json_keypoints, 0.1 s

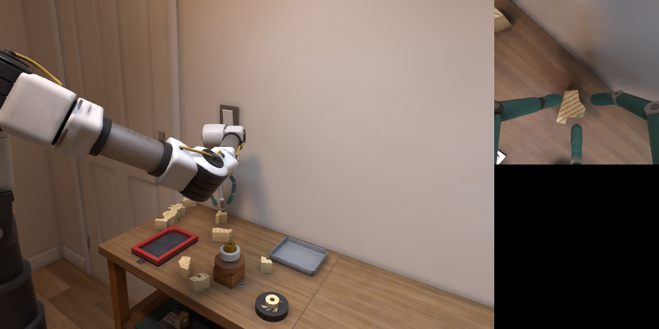R 678 -31 873, 24 10 -97, 36 -93 -1, 42, tips 0 -27 199, 23 13 199, -24 14 199. Base. Camera -67 -821 1394, 70 64 -31, 68 -73 4
{"arm": {"points": [649.1, -42.9, 988.6, 666.5, -2.5, 872.7, 688.5, -60.4, 872.4], "thumb": [0.0, -27.4, 199.3], "index": [23.4, 13.4, 199.4], "middle": [-23.9, 13.7, 199.3]}, "base": [0.0, 0.0, 0.000]}

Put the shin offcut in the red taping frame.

{"arm": {"points": [645.7, -42.6, 979.0, 663.6, -1.1, 863.5, 685.2, -59.4, 862.7], "thumb": [0.0, -27.3, 199.3], "index": [23.3, 13.5, 199.5], "middle": [-23.5, 13.8, 199.4]}, "base": [0.1, -0.1, 0.000]}
